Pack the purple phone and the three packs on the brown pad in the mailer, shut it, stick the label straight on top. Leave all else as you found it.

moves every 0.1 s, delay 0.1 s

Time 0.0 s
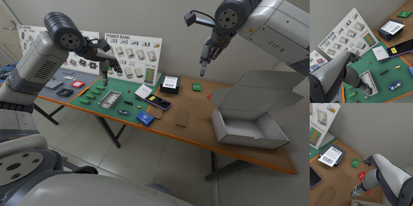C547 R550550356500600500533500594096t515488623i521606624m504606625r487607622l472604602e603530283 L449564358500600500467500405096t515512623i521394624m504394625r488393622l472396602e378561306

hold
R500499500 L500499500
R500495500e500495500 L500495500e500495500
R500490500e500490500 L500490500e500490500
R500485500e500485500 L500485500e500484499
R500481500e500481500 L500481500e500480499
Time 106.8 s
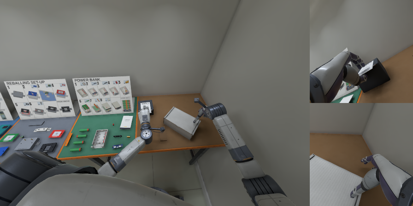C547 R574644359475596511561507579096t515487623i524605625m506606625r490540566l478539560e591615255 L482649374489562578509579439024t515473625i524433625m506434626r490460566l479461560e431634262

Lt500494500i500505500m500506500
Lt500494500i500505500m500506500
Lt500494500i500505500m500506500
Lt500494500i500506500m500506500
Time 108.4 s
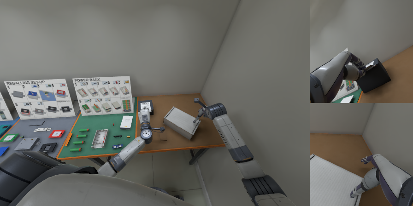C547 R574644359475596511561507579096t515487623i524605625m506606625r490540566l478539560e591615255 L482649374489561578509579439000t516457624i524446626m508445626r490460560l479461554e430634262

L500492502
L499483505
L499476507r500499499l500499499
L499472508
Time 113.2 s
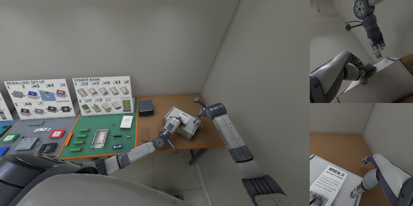C547 R574644359475596511561507579096t515487623i524605625m506606625r490540566l478539560e591615255 L541646349555553564465585460000t516457624i523446626m507448626r490457556l478458550e431632274

L500502500
hold
hold
hold
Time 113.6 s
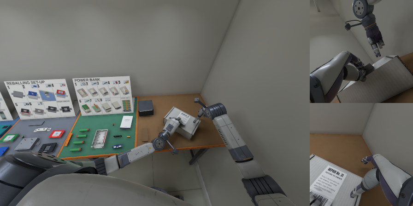C547 R574644359475596511561507579096t515487623i524605625m506606625r490540566l478539560e591615255 L540648349555553564464585461000t516457624i523446625m507448625r490457556l478458550e430631275

hold
R495500508499500498500
R489501517497500496500
R482501527496500493500
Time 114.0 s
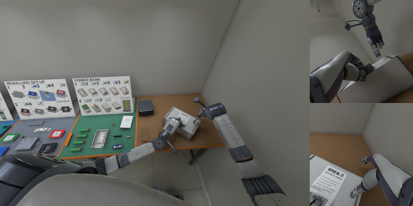C547 R573644361477597510562507579096t515487623i524605625m506606625r490540566l478539560e589614259 L540647350555553564464585461000t516457624i523447625m507448625r490457556l478458550e430631275

R478502532495500492500
R479504531496500493500
R484508525498500495500
R490511517
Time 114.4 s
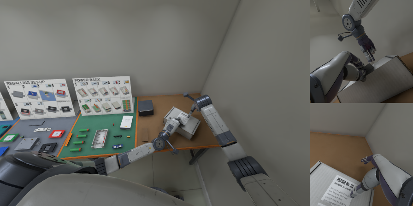C547 R565645373486599504562506578096t515488623i524605625m506606625r490540566l478539560e579608273 L541648349555553564464585461000t516457624i523446625m507448625r490457556l478458550e431631275

R494512510
R498512505
R500512501
R500510500 Lt501483494
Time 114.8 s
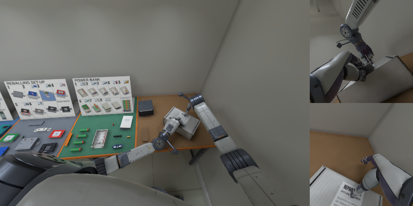C547 R563649377487599504562505578096t515486622i524605625m506606625r490540566l478539560e576608275 L541648349555553564464585461000t516457624i523447625m507448625r490457556l478458550e431631275

R499507499t501503501e503500499 Lt501487495i499507497m499508495
R498497497t501504502 L500499501t500496498i500502499m499503498
R496489493t501505502 L500498501t500501500i500499500m500499500
R488488485 L500496500t500503500i500497500m500497500
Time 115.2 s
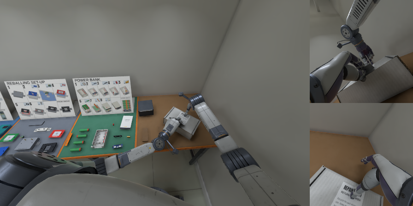C547 R563648376487599503562506578096t515488623i524605625m506606625r490540566l478539560e577607275 L541647349555553564464585461000t516458624i524446625m506447625r490457556l478458550e431631275

R483494478t500499500 L500496500t500505500i500495500m500495500
R486505481 L500497499t499508500i500494500m500492500r500500503l500502504
R493515490 Lt499509500m500495500r500501504l500501503
R498519498 Lt499508500r500502507l501502505
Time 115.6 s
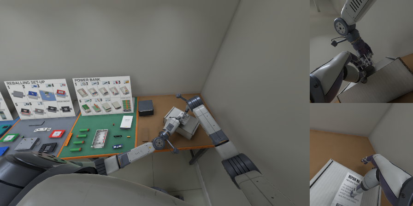C547 R558648369488599504562505578096t515488623i524605625m506606625r490540566l478539560e577612270 L541646349555553564464585461009t516464624i524441625m507440625r490458558l478459553e431632275

R500518501 L500501501499500501500t499505500r500501504l501501502
R500516499t500503501 L500501501496500504500r500499503l500500502
Rt500506502 L500500502492500506500t499503501r500500502l500500502
L501499503490500507500r500500502
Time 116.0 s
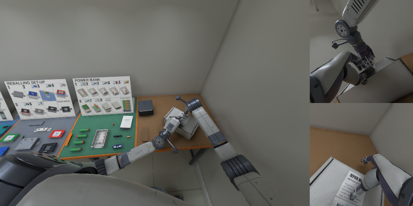C547 R558651370486599503562506578096t515483621i524605625m506606625r490540566l478539560e577612271 L541646350554556563463583459014t516468624i524439625m507439625r490459563l478460556e432632273

Rt499508503 L502498504488500509500t498503501
Rt499508503 L503500505486500511500r500501501l500500502
Rt499509503 L502502505484500512500r500501501
Rt499510503 L502503504485500512500t499500500r500501501l501500501
